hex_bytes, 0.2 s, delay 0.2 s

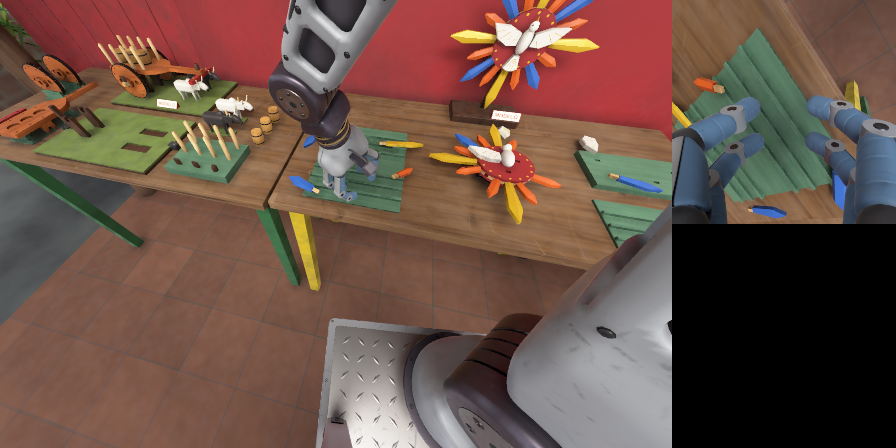R 46 363 366, 33 92 22, -70 39 -59, 39, tips 18 -28 146, 18 28 146, -18 28 146, -18 -27 146. Base. Camera 1299, 0 83 56, 100 0 0

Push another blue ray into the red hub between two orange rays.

65692F77585281571EB0D800800800800800800800800800800800800800800800
